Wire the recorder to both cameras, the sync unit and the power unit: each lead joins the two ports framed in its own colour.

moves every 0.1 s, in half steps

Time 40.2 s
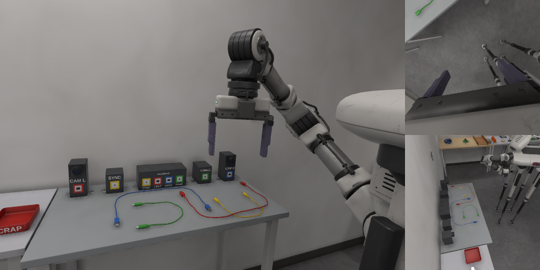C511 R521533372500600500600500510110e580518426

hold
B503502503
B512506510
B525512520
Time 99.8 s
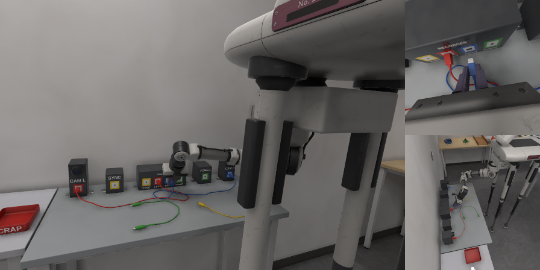C511 R468606498479582553593500538015e570567483

R498504513
hold
hold
hold
R494500508502500501500
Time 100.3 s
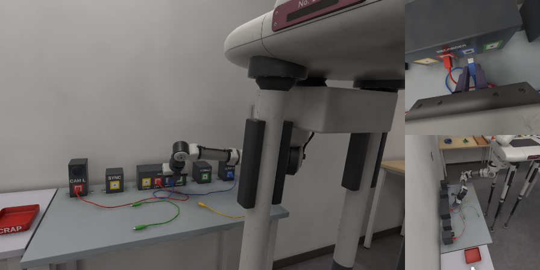C511 R468606499478582553593500538015e570567483

R490500515
R492500516
R495500514e498492503
R495500514
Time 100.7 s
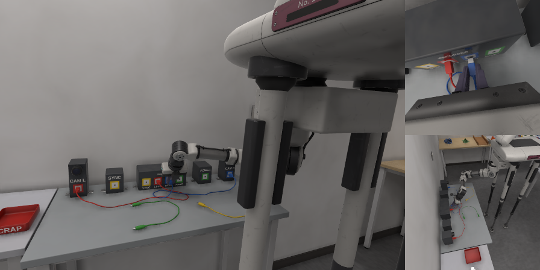C511 R466606502478582553593500537015e569567483

R493500514
R493500517
R491500520
R490500525
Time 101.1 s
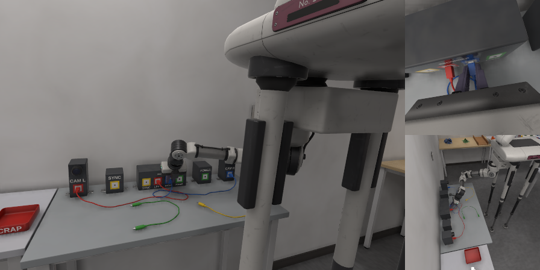C511 R465606505479582553593500537015e568566484

R489500527
R491500520
R492500519
R494500513
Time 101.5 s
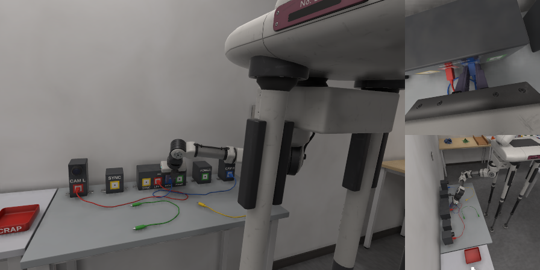C511 R465606505479583552593500537015e567566484

R498500506
R499500502
R501500498
R501500496
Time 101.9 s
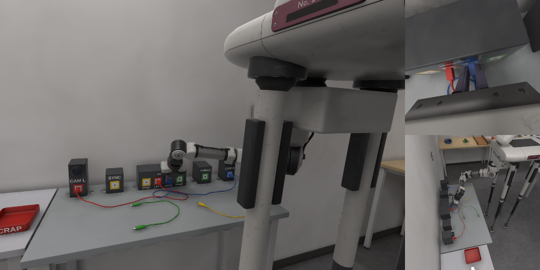C511 R465607505478582553593500538015e568566484

Re502496501
hold
hold
R502500497500500500514
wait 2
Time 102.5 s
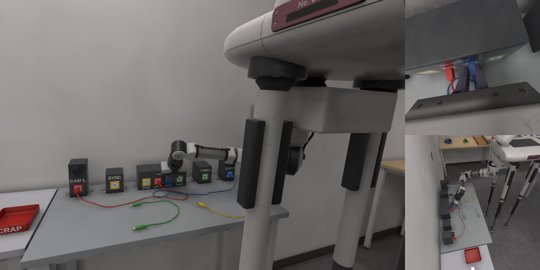C511 R465607505478581554593500538015e568566484

hold
hold
hold
hold
hold
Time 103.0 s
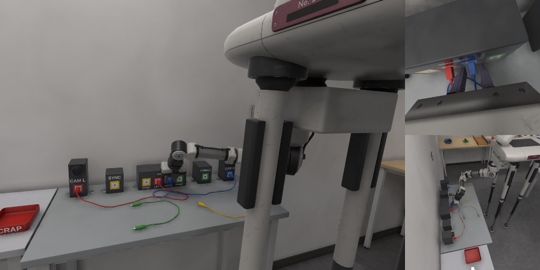C511 R465607505478581554593500538029e568566483

R501486491500500500497
R502472479500498500500
R498462464500484500500
R490462454500468500500e519480503
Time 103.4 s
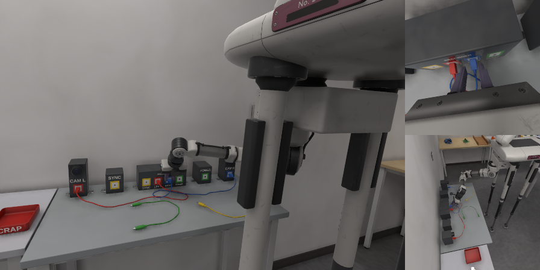C511 R465602501476581553591500541026e569565484

R480468448500450500500e529476503
R470480441500436500500e529480500
R463490441500426500500e526486498
R462496443500422500500e523484499
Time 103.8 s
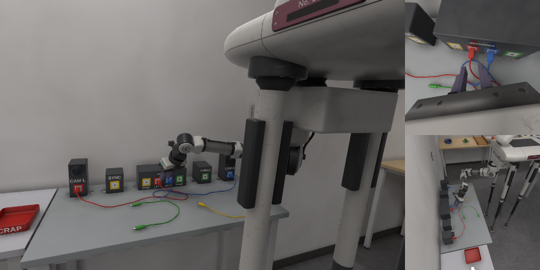C511 R460597490457581539566500575026e574560484

R462500445500420500500
R463502448500420500500
R461502447500420500500
R462504445499420502500
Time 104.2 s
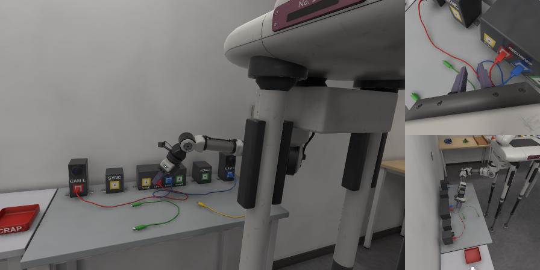C511 R452597479443582510516500599026e575558484

R462508445500422500500
R464514446500426500500
R467518449500438500500
R474522453500450500500e452510503
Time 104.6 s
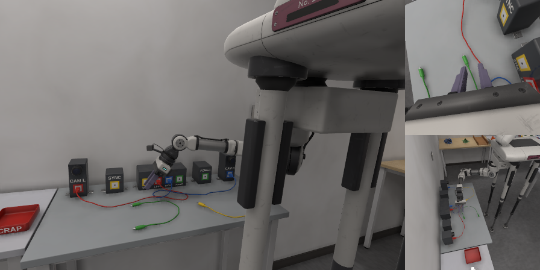C511 R445600468446582481466500594026e567559486

R480520465500466500500e464506502
R486516474500480500500
R493510486500490500500
hold
